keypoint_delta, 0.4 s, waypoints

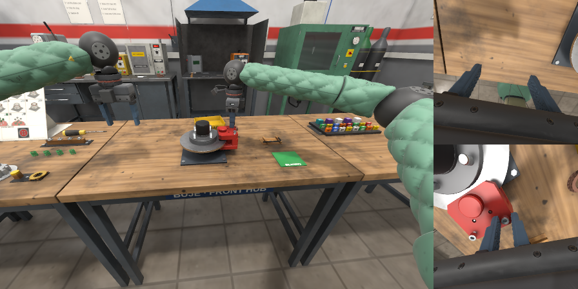R 69 291 645, 0 100 0, 19 0 98, 20. L -319 218 501, 0 100 0, 100 0 4, 80. Base. Head -6 31. Camera 409, 0 53 85, 100 0 0

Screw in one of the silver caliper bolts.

R499500499533499510467499493 L500500500500500500500499500 B500500500
